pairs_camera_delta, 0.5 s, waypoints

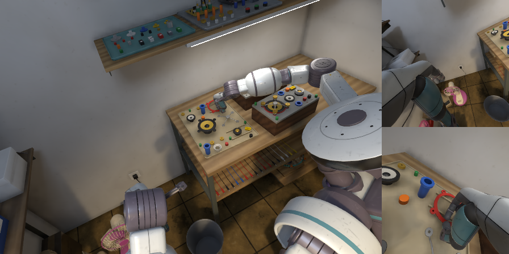R 194 -111 1422, 15 71 69, -39 -60 70, 0, tips 24 45 134, 27 70 136, 9 54 93. L -128 271 694, 16 71 69, 69 43 -59, 119, tips 21 14 152, 30 -130 154, 6 -130 154. Base. Camera 944, -16 -71 -69

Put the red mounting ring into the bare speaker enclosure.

R: position x=-1 y=-5 z=-6 rotation rx=-0.1 ry=+0.1 rz=-0.1 grip=+1 thumb thumb_x=+1 thumb_y=+5 thumb_z=-3 index index_x=+1 index_y=-6 index_z=-3 middle middle_x=+0 middle_y=+0 middle_z=-6 | L: position x=+0 y=+0 z=+0 | base forward=+0 left=+0 turn_left=+0.0
